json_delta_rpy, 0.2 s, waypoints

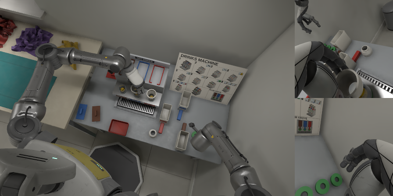R 563 -408 223, 0 0 -100, 82 -58 0, 66, tips 12 10 134, 26 92 136, 7 92 136, -11 44 71. L 567 75 251, 0 0 -100, 21 98 0, 51, tips 13 -16 134, 26 -83 135, 7 -84 135, -11 -47 60. Base. Camera 258 -215 1271, 27 19 -94, 56 -83 0

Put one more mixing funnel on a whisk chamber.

{"right": {"position": {"x": 0.0, "y": 0.2, "z": 0.0}, "thumb": {"thumb_x": -0.2, "thumb_y": -0.2, "thumb_z": 0.0}, "index": {"index_x": 0.0, "index_y": 0.2, "index_z": 0.0}, "middle": {"middle_x": 0.0, "middle_y": 0.7, "middle_z": 0.0}, "ring": {"ring_x": 0.0, "ring_y": -0.2, "ring_z": -0.6}}, "left": {"position": {"x": 0.1, "y": -1.2, "z": -3.8}, "rotation": {"roll": 0.2, "pitch": 0.8, "yaw": 0.5}, "grip": 0.35, "thumb": {"thumb_x": 1.0, "thumb_y": -15.1, "thumb_z": -2.0}, "index": {"index_x": -1.1, "index_y": 8.5, "index_z": -1.0}, "middle": {"middle_x": -0.2, "middle_y": 7.4, "middle_z": -1.7}, "ring": {"ring_x": 0.0, "ring_y": 0.8, "ring_z": 0.6}}}
